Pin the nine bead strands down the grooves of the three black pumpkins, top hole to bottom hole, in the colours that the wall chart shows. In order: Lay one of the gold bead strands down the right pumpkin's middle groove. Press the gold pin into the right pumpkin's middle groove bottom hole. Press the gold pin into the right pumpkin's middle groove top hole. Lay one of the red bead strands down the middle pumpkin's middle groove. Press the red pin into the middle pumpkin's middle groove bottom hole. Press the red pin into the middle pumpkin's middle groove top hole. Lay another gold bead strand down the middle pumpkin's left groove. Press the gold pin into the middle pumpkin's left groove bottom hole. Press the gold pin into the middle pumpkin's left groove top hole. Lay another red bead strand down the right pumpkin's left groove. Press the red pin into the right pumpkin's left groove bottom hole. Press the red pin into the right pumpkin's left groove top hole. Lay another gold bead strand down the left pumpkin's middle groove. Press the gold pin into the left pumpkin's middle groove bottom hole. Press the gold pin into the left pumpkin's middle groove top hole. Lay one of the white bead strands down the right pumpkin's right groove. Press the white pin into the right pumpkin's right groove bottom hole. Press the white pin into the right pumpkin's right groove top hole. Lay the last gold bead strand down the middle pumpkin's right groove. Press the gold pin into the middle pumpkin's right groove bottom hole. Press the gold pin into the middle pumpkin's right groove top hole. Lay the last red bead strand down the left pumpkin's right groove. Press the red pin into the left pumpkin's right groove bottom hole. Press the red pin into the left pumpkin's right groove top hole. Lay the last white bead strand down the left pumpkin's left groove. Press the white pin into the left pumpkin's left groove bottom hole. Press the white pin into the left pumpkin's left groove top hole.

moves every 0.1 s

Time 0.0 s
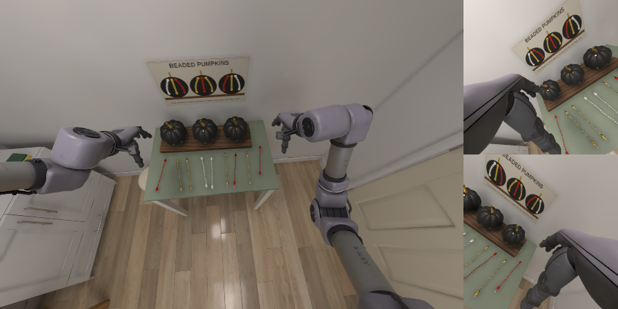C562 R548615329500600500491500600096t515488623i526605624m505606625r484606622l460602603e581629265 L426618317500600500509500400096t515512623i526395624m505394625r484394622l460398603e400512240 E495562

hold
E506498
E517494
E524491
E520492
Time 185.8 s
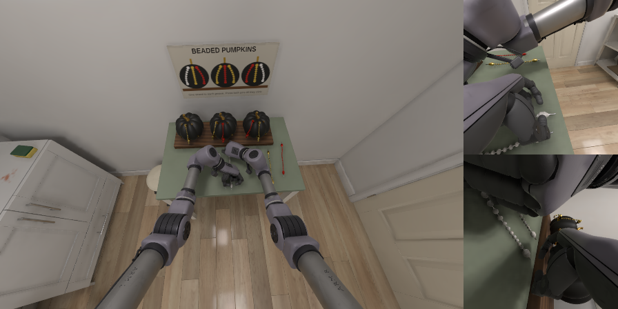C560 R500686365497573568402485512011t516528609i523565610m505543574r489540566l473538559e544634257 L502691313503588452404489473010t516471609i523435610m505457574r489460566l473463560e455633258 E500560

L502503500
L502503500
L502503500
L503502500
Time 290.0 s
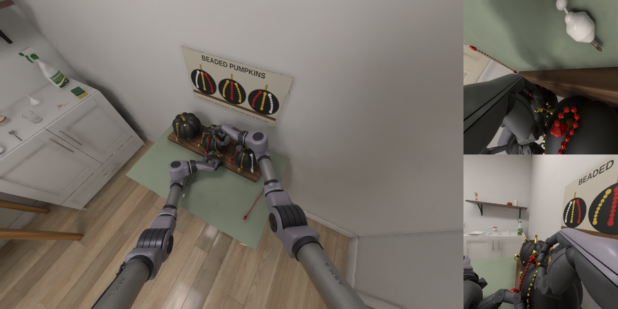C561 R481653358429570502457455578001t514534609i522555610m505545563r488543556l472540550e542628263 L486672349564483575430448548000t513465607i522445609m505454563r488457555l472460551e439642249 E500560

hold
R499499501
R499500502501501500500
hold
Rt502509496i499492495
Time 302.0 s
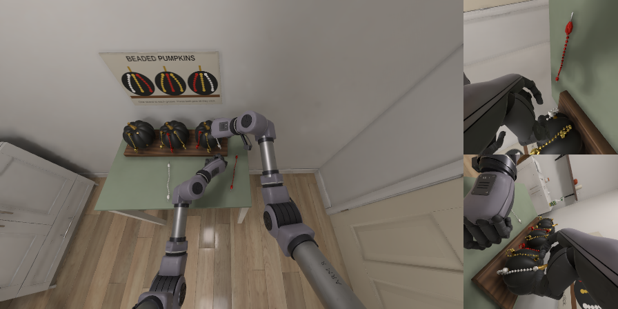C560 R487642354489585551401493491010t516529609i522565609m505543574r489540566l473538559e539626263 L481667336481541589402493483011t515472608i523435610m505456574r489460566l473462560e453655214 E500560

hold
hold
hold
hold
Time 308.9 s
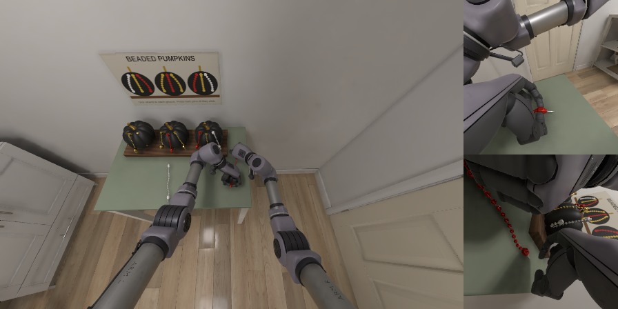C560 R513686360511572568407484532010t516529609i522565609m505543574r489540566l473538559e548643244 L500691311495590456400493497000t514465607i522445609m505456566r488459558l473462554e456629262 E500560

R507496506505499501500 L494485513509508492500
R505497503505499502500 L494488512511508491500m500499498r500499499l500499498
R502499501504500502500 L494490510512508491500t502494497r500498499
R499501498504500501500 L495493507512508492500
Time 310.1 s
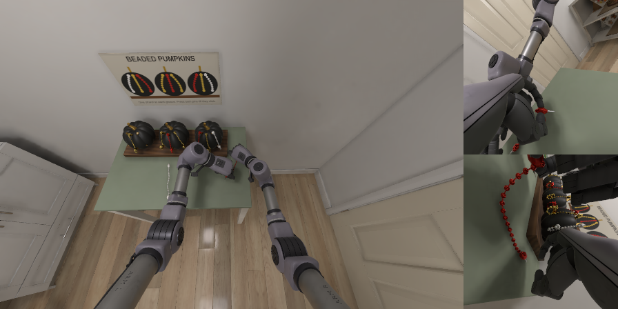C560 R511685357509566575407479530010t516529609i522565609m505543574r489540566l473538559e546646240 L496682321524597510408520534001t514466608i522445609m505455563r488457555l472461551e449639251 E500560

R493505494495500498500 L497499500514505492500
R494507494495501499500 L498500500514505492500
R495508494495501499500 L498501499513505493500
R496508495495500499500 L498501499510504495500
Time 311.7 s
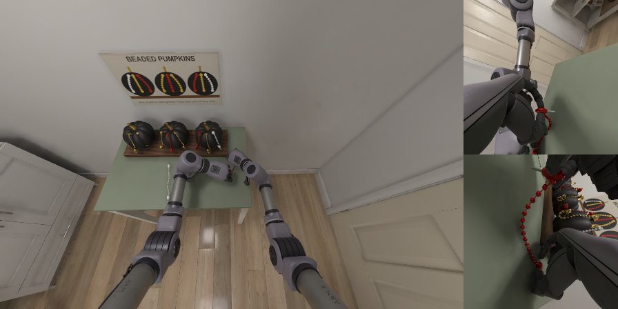C560 R507693353513573567407486533010t516529609i522565609m505543574r489540566l473538559e544645240 L496682321540586532415522548001t514466608i522445609m505455563r488457555l472461551e446644244 E500560

R499505500
R500505500
R500505499
R500505499500500500500t501498500
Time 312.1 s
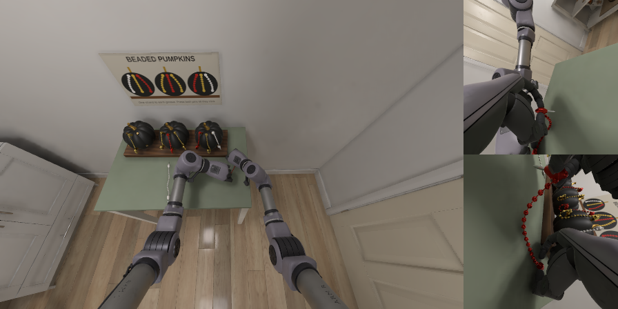C560 R507693354513573567407485533010t515529608i522564608m505543574r489540566l473538559e544645240 L496682321540586532415522548001t514466608i522445609m505455563r488457555l472461551e446644244 E500560

Rt501501500i500498500m500500499r500500499
Rt502504499i500496499m500500497r500500497l500500498
Rt502507498i500494498
R501504498t502511496i499490496m500500497r500500497l500500497
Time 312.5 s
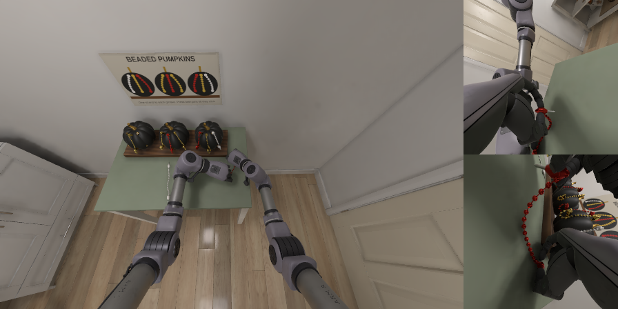C560 R507693354513573567407485533004t515533606i522559607m505544572r489540563l473538558e544645240 L496682321540586532415522548001t514466608i522445609m505455563r488457555l472461551e446644244 E500560

Rt502512496i499490496m500500497r500500497
Ri499492497m500500497l500500498
Rt501510497i499491497m500500497r500500497l500500498
R500500499500500500500t502510496m500500497r500501497l500500498
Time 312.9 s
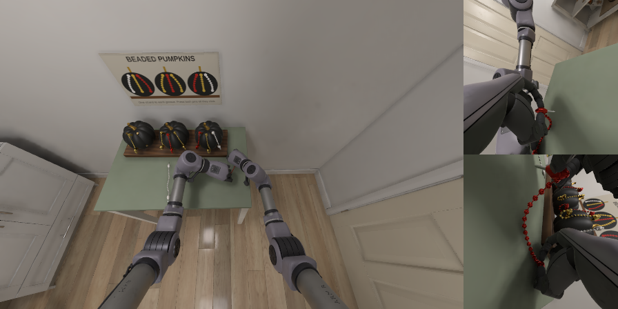C560 R507693354512573567407485533000t515535607i522558607m505544568r489540560l473538555e544645240 L496682321540586532415522548001t514466608i522445609m505455563r488457555l472461551e446644244 E500560

R500495500t502511496i499489496m500500497l500501498 L499500500501501500500
R499489500499500501500t502512495i499489495m500500497r500501497l500501498 L498499500503502501500
R499484499496499503500t502509496i499491496m500500497l500501498 L497497501505504501500
R497483498493498505500t502505498i500495498r500501498l500501498 L495495501508507501500
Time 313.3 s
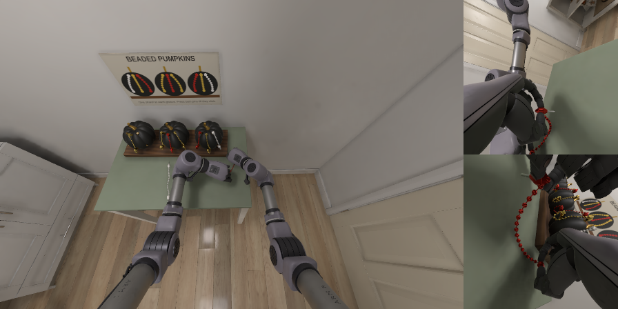C560 R507688353510576564407484533000t515535607i522557609m505544564r488541557l473539552e545645240 L494681321541584535417518554001t514466608i522445609m505455563r488457555l472461551e446644244 E500560

R496483498491498506500i500494497m500501498 L493493502512510502500
R493484498489498507500i500495497r500502499l500501499 L492492502513510502500
R491483498488497507500i499494497m500501499l500501499 L491491501514511502500
R489482499488497507500t501507497i499493496 L491492502514511503500
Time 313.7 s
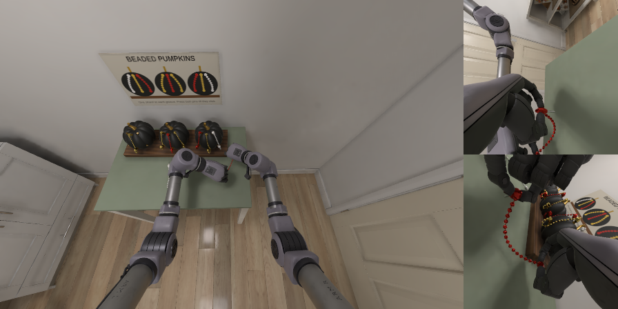C560 R503681352500586551408480533001t515535608i522557609m505545563r488543555l472540551e546643244 L491677322545577545427503568001t514466608i522445609m505455563r488457555l472461551e444644243 E500560

R488482498488498507500t501506497i499494497 L491492502514511503500
R487482498487498507500t501505498i500495498 L491492502514511502500
R486483497487498506500 L491492501513511502500
R486482497488499506500i500495497 L491491502513511503500
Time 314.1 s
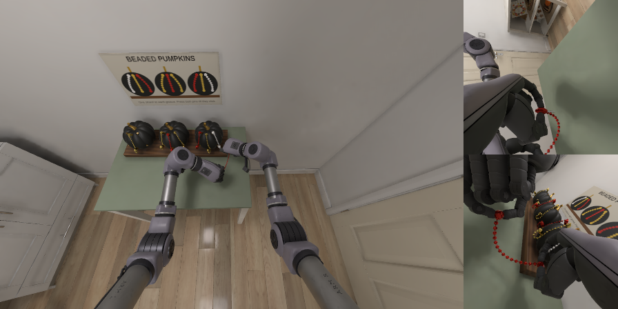C560 R497674350490593534409477534001t515535608i522557609m505545562r488543555l472540551e545638251 L487673323550569552439485578001t514466608i522445609m505455563r488457555l472461551e441644243 E500560

R487482496488499506500 L491491503514511503500
R486481496487498506500 L491492502514511502500
R486482496487498505500 L492492502513510502500i500506497l500499500
R486482495487499505500 L492491502513511503500
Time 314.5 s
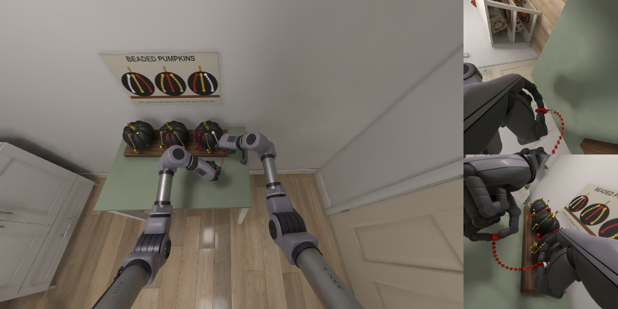C560 R490666347481597515410477537001t515535608i522557609m505545562r488543555l472540551e544633257 L484669324557559557454465582001t514466608i522445609m505455563r488457555l472460551e439645242 E500560

R487481494488499506500 L491492501514511503500
R487480494488499506500 L491492502514511502500t502493498
R486481494488499505500 L491492502513511502500
R486480494487498505500 L491491502514511503500
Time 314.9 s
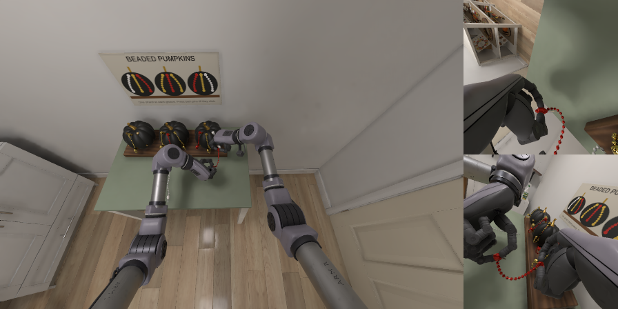C560 R484657344473596497411476540001t515535608i522557609m505545562r488543555l472540551e542627262 L480665325565549558469447579001t514466608i522445609m505455563r488457555l472460551e435644242 E500560

R486480493487498505500 L491491502514510503500
R487480493487499505500 L492492501513510503500
R487482493488499505500 L492492501512510502500i499507496
R489484495491499504500 L493493501511509502500
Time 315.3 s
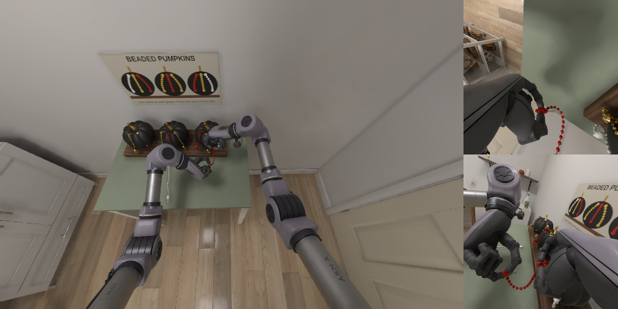C560 R478649340466592479412478542001t515535608i522557609m505545562r488543555l472540551e540621267 L477661326572540557483431570001t514466608i522445609m505455563r488457555l472460551e432644241 E500560

R493489496494500503500 L495496501507506502500
R497494497496500502500 L498498500504503501500
L500499500
hold
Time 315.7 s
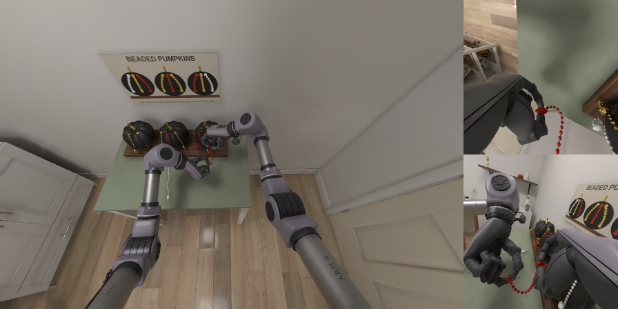C560 R476646339464590475413478543001t515535608i522557609m505545562r488543555l472540551e539619269 L476660326574538556487427567001t514466608i522445609m505455563r488457555l472460551e431644241 E500560

hold
hold
hold
hold
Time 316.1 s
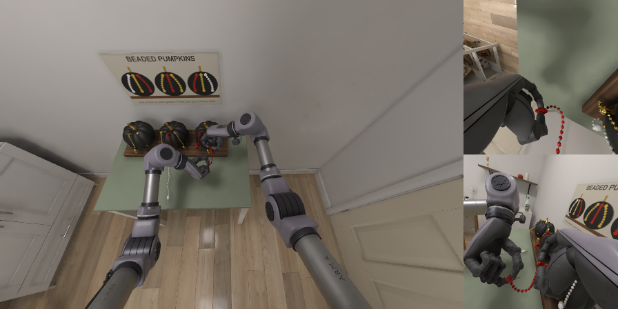C560 R476646339464590475413478543001t515535608i522557609m505545562r488543555l472540551e539619268 L476660326574538556487427567001t514466608i522445609m505455563r488457555l472460551e431644241 E500560

B505502507
B513506520
B523511535
B533517549
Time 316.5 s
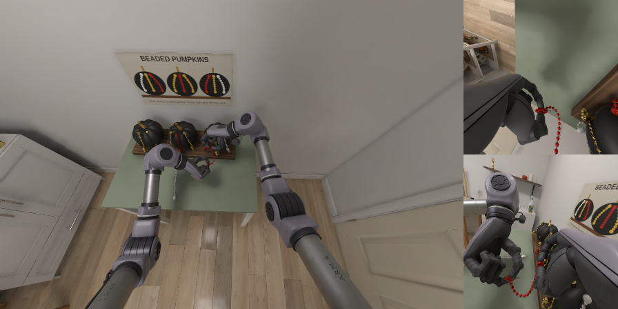C560 R473646342465590474412478542001t515535608i522557609m505545562r488543555l472540551e539619270 L473660329573538557486427567001t514466608i522445609m505455563r488457555l472460551e430644244 E500560

B540521559
B545524567
B546525570
B545524569
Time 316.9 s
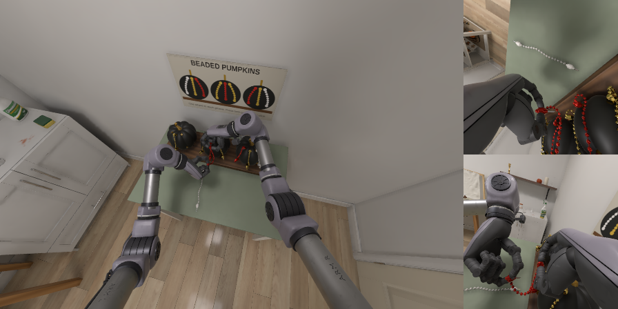C560 R472647345465590474412477541001t515535608i522557609m505545562r488543555l472540551e540620272 L472661332572538557486427567001t514466608i522445609m505455563r488457555l472460551e431645245 E500560

B540521562
B535518553
B527514541
B517509525
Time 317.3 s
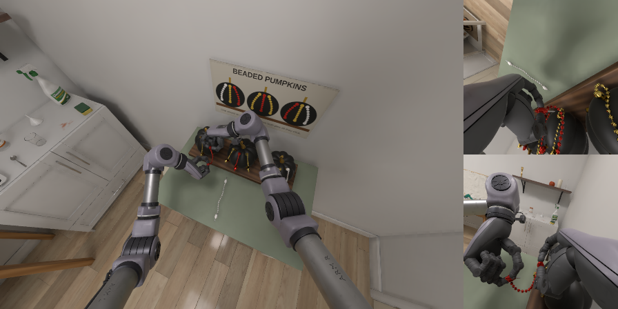C559 R473646346464590475413478543001t515535608i522557609m505545562r488543555l472540551e537619274 L472659333574538556487427567001t514466608i522445609m505455563r488457555l472460551e428644247 E500560

B507503510
hold
hold
hold
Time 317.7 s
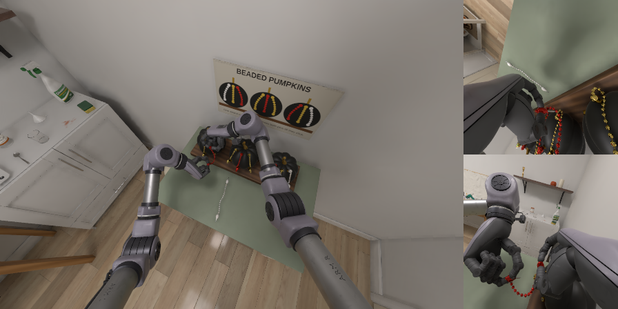C559 R475646345464590475413478544001t515535608i522557609m505545562r488543555l472540551e537619274 L474660332574538555488427567001t514466608i522445609m505455563r488457555l472460551e428644248 E500560

hold
hold
hold
hold
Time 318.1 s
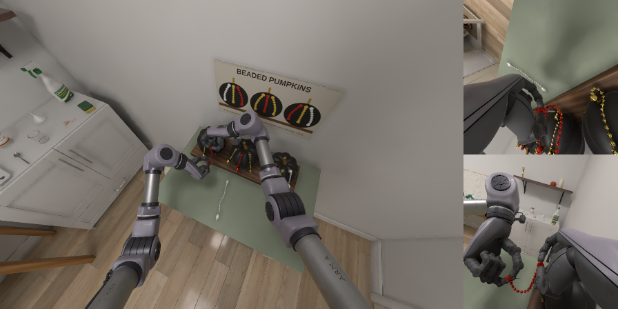C559 R475644343464590475413478543001t515535608i522557609m505545562r488543555l472540551e539616273 L475657330574538556487427567001t514466608i522445609m505455563r488457555l472460551e430642245 E500560

hold
hold
hold
hold
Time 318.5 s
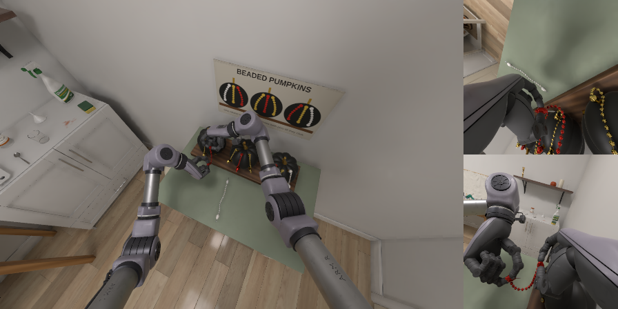C559 R475644343464590475413478543001t515535608i522557609m505545562r488543555l472540551e539616273 L475657330574538556487427567001t514466608i522445609m505455563r488457555l472460551e430642245 E500560

hold
hold
hold
hold
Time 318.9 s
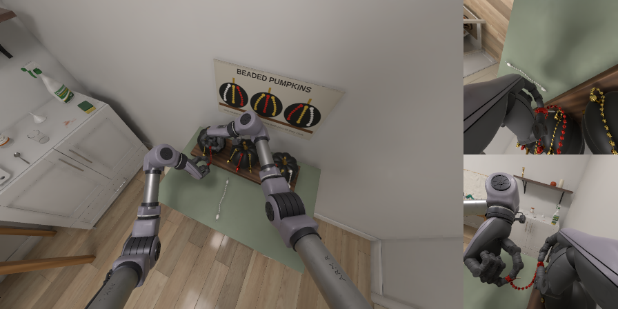C559 R475644343464590475413478543001t515535608i522557609m505545562r488543555l472540551e539616273 L475657330574538556487427567001t514466608i522445609m505455563r488457555l472460551e430642245 E500560

R500500502500502501500 L501502502501499497500
R501501504499504502500 L502504504502498494500
R502502505499507504500 L504507506502496491500
R502503508499509506500 L505509509503494488500
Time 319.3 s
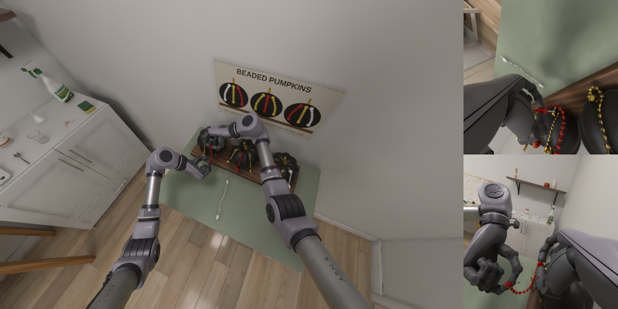C559 R476644345458588477418474550001t515535608i522557609m505545562r488543555l472540551e539618272 L476659333575529560476427564001t514466608i522445609m505455563r488457555l472460551e430642243 E500560

R502503509498510507500 L506511510504494485500t502492497
R502503509498510507500 L506511511505493485500t502491496i499509495
R502503509499511506500 L506511510505492485500t502490495i499510494
R502503509499511506500 L506511509504492485500t503488495i499511494
